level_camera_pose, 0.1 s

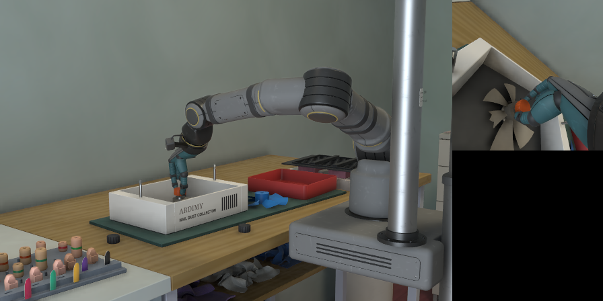R -112 313 1423, 0 100 0, -48 -1 88, 13, tips 13 20 105, 13 56 106, 5 36 62. Base. Camera 385, 0 15 99, 100 1 0
R472578606500600500452499588013t500500500i500500500m500500500 B500500500

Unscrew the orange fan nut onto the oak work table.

R472578606500600500426500567000t501514496i503484495m500500497
